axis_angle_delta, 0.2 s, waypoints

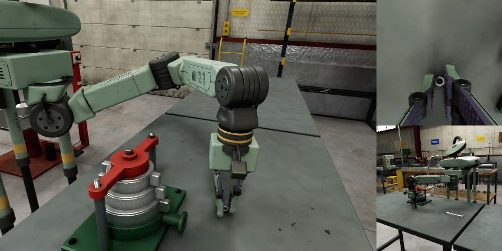R 765 -129 24, 0 0 -100, -97 -24 0, 11. Base. Camera 790 -538 359, -25 89 -38, 96 28 4

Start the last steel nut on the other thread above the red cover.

position: -0.5 -0.5 3.3; gripper: 0.0
base: 0.0 0.0 0.0
